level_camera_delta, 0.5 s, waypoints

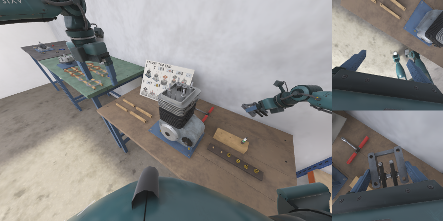R 496 410 452, -9 85 52, 98 0 17, 89. L -244 196 385, 0 100 0, 94 0 -34, 110. Base. Head -7 43. Camera 582, 0 68 73, 100 0 0

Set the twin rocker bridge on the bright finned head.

R355363488500542500490 L500500500500500500500 B500500500 E501500
